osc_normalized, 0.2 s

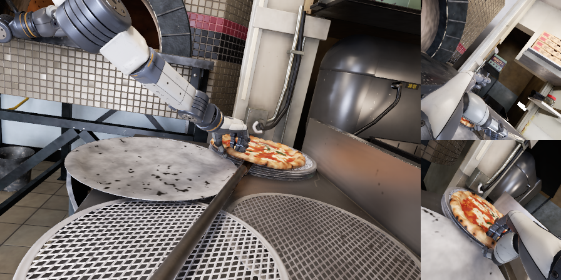R 564 -350 915, 44 -3 -90, 90 -5 44, 19, tips 15 27 124, 21 61 125, 4 60 126, -13 59 121, -27 57 109. L 275 -55 1208, 16 -99 5, -90 -17 -41, 96, tips 15 12 123, 21 -106 124, 4 -106 125, -13 -107 122, -28 -104 102. Camera -56 -764 1133, 76 60 -26, 65 -75 16

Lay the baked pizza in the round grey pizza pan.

[-0.063, 0.003, 0.076, -0.006, -0.044, 0.000, 1.00, 0.001, 0.035, -0.020, -0.006, -0.017, -0.008, 0.006, -0.014, -0.008, 0.000, -0.010, 0.000, -0.007, -0.006, 0.000, 0.000, 0.000, 0.000, 0.000, 0.000, 0.000, -1.00, 0.000, 0.000, 0.000, 0.000, 0.000, 0.000, 0.000, 0.000, 0.000, 0.000, 0.000, 0.000, 0.000, 0.000, 0.000]
